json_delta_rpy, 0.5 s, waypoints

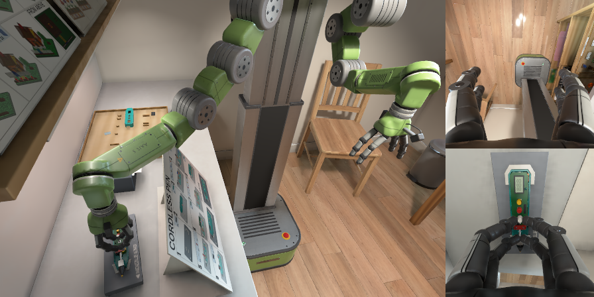R 398 -642 72, 1 0 -100, -15 99 -1, 5, tips 19 -10 147, 18 11 147, -18 7 146, -18 -6 146. L 348 172 239, 0 0 -100, 0 -100 0, 126, tips 18 74 147, 18 -74 147, -18 -74 147, -18 74 147. Base. Camera 829 -471 734, -75 20 -63, 22 97 5

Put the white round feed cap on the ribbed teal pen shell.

{"right": {"position": {"x": 3.1, "y": 0.0, "z": -3.4}, "rotation": {"roll": 0.0, "pitch": 0.0, "yaw": -0.1}, "grip": 0.00, "thumb": {"thumb_x": 0.0, "thumb_y": 4.5, "thumb_z": -1.6}, "index": {"index_x": 0.0, "index_y": -6.8, "index_z": -2.5}, "middle": {"middle_x": 0.0, "middle_y": -3.0, "middle_z": -1.5}, "ring": {"ring_x": 0.0, "ring_y": 3.2, "ring_z": -1.2}}, "left": {"position": {"x": 0.3, "y": 0.1, "z": -0.2}}, "base": {"forward": -0.1, "left": 0.0, "turn_left": 0.0}}
